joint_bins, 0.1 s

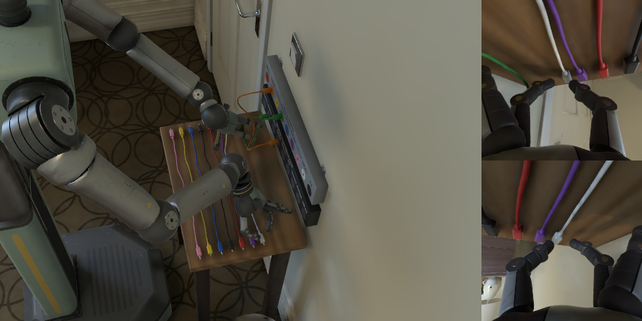R joints 30 16 -63 63 -14 -80 37, 559 -205 27, 28 -50 -82, 87 49 0, 24, tips 0 -22 145, 23 102 129, 0 20 146, -23 101 131. L joints 31 18 -65 66 -18 -79 40, 556 208 29, 31 48 -82, -84 55 0, 22, tips 0 21 145, 23 -103 129, 0 -19 146, -23 -103 129. Torso joints 914. Base. Camera 241 -971 1551, 17 55 -82, 97 -24 4

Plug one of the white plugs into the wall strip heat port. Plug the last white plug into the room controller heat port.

128 127 127 125 129 130 128 50 128 128 128 128 128 128 128 128 128 128 128 128 129 127 127 124 129 130 128 46 128 128 128 128 128 128 128 128 128 128 128 128 128 128 128 128
